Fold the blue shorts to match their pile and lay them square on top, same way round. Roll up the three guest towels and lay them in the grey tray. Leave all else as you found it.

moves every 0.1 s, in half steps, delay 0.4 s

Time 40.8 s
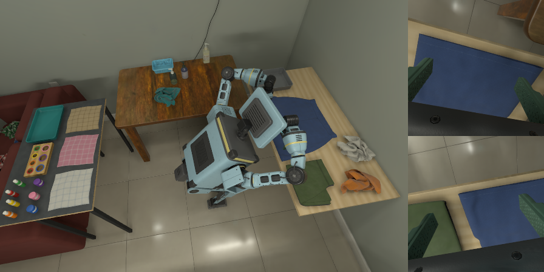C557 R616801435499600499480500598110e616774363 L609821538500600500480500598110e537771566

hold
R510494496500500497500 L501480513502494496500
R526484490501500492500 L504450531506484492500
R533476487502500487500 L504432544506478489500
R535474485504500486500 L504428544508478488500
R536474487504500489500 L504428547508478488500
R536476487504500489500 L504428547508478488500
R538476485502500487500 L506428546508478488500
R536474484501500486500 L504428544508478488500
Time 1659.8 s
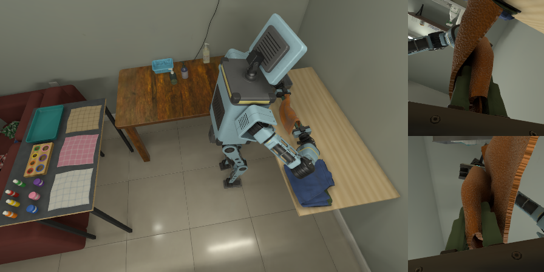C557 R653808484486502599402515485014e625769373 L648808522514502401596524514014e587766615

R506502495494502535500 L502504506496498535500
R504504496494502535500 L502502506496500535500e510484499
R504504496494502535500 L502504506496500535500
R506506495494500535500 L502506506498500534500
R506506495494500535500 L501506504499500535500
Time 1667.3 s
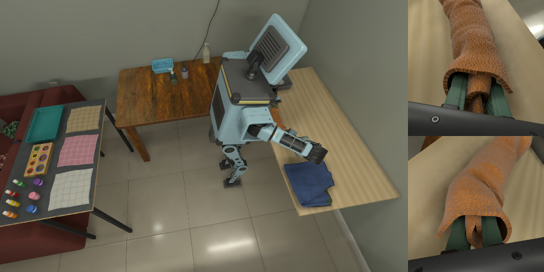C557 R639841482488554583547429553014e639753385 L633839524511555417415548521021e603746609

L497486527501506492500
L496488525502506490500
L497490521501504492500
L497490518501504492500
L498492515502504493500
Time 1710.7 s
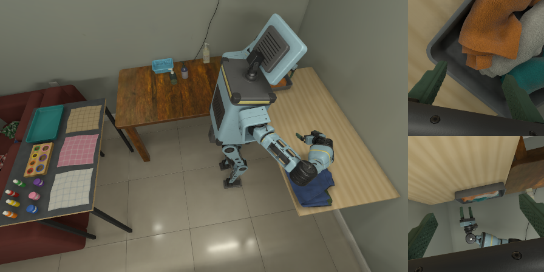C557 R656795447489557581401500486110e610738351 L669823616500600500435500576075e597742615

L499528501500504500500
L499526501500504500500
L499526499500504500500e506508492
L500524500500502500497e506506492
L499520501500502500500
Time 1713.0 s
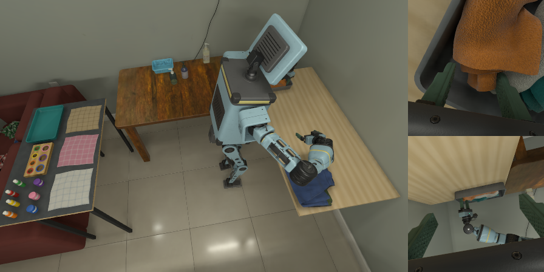C557 R656795447489557581401500486110e610738351 L670839613500600500451500587048e601750610

L503506492500510500500
L503506492500510500494
L503508492500510500500
L502508493500512500495
L502510493500510500500
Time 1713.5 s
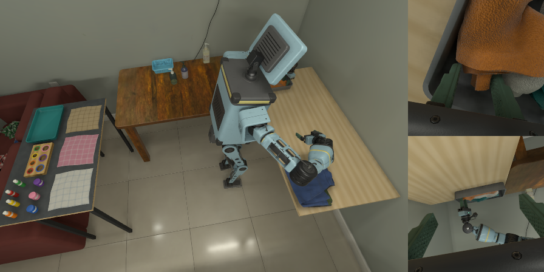C557 R656795447489557581401500486110e610738351 L671840611500600500460500592041e602751609

L502510493500508500500
L502510496500508500494
L500508497500506500500
L500506497
hold
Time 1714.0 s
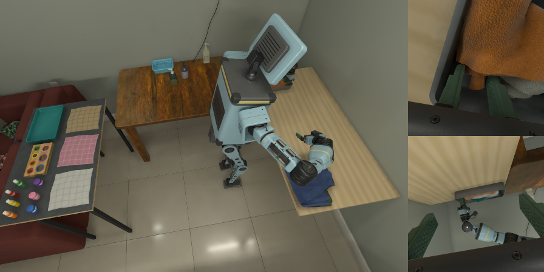C557 R656795447489557581401500486110e610738351 L672843609500600500470500595030e604752607

hold
L499506501
L497510503500502500492
L497508503
L500506503
hold
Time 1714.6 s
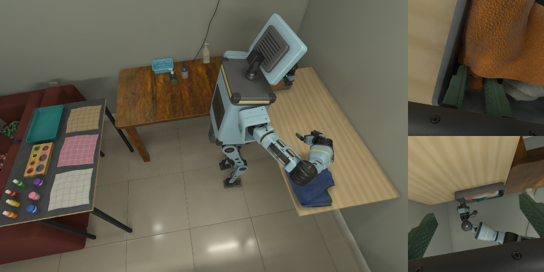C557 R656795447489557581401500486110e610738351 L672844608500600500472500596024e604753607

L500504500500500500493
hold
hold
L499504501
L499504501500500500494
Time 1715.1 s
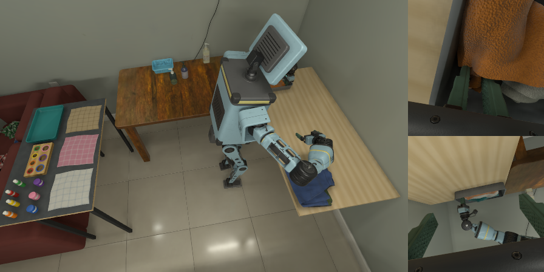C557 R656795447489557581401500486110e610738351 L672845608500600500473500596017e604754607

L499504501500500500494
L499504501500500500495
L499504501500500500495
hold
hold
hold
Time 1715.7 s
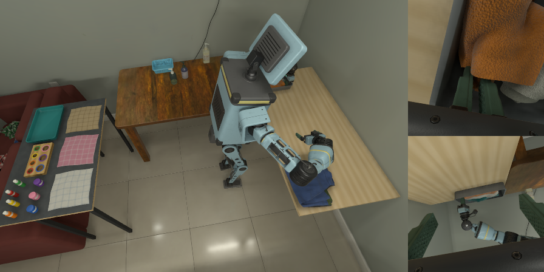C557 R656795447489557581401500486110e610738351 L672845608500600500473500596010e604754607

hold
L500498500
L500494500
L499490499
L497484497
L497482497501498499500
L497482497
L497480497
L497478497
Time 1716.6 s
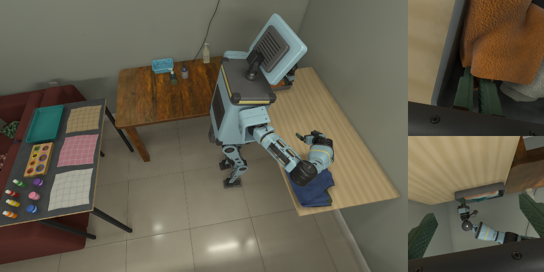C557 R656795447489557581401500486110e610738351 L672844608500600500473500596008e603753608

L496480496
L497480497
L497482497
L495482497
L495484497
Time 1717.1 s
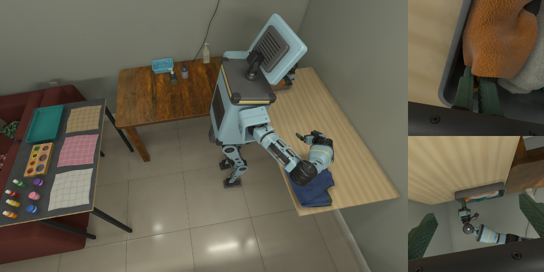C557 R656795447489557581401500486110e610738351 L671838607501600501472500596008e601749610

L496484498
L495486497
L496488498
hold
L500498500
